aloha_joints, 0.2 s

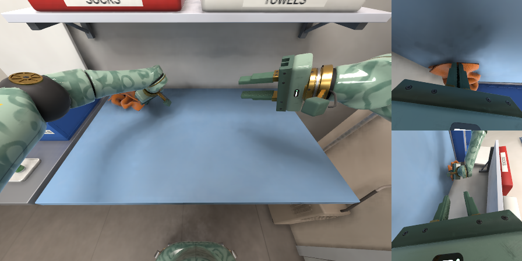R joints 72 66 -44 131 -102 46 68, 505 -127 1043, 47 81 -34, 1 38 93, 34. L joints 106 17 -110 61 -146 93 75, 726 241 829, 39 47 -79, -77 64 -1, 3. Torso joints 201. Base. Head 0 50. Camera 207 0 1229, 64 0 -77, 0 -100 0
[1.844, 0.302, -1.920, 1.063, -2.546, 1.621, 1.301, 0.03, 1.257, 1.146, -0.773, 2.288, -1.784, 0.808, 1.185, 0.31, 0.201, 0.000, 0.000, 0.000, -0.001, 0.873]

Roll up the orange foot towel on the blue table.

[1.903, 0.345, -1.939, 1.242, -2.559, 1.711, 1.360, 0.00, 1.258, 1.145, -0.774, 2.287, -1.785, 0.809, 1.185, 0.31, 0.201, 0.000, 0.000, 0.000, -0.001, 0.872]
